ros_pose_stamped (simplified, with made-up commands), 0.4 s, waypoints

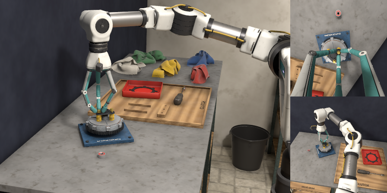R 676 28 106, 0 0 -100, 99 -17 0, 16, tips 0 -15 200, 12 7 200, -12 7 199. Base. Camera 274 1241 609, 18 -92 -34, -98 -20 2
pose: {position: {x: 0.6764, y: 0.0278, z: 0.1060}, orientation: {x: 0.765, y: 0.644, z: 0.001, w: 0.001}}
gripper: {position: 0.0160}
thumb: {thumb_x: 0.0000, thumb_y: -0.0146, thumb_z: 0.1998}
index: {index_x: 0.0124, index_y: 0.0073, index_z: 0.1996}
middle: {middle_x: -0.0123, middle_y: 0.0072, middle_z: 0.1995}
base: {forward: 0.0000, left: 0.0000, turn_left: 0.000}

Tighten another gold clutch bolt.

pose: {position: {x: 0.6758, y: 0.0279, z: 0.1050}, orientation: {x: 0.765, y: 0.644, z: 0.000, w: 0.000}}
gripper: {position: 0.0000}
thumb: {thumb_x: 0.0000, thumb_y: -0.0062, thumb_z: 0.1998}
index: {index_x: 0.0088, index_y: 0.0048, index_z: 0.1996}
middle: {middle_x: -0.0074, middle_y: 0.0036, middle_z: 0.1995}
